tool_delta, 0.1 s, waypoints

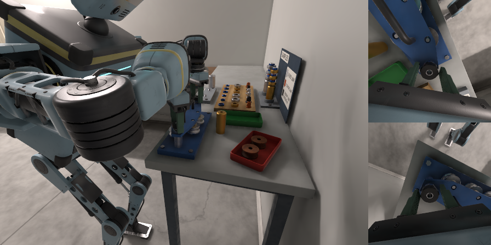R -31 274 531, 0 100 1, -35 -1 94, 48. L 48 274 790, 0 100 0, -50 0 86, 48. Base. Camera 374, -2 45 89, 100 4 0

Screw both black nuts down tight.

R500500500500500450500 L500500499500500449501 B500500500
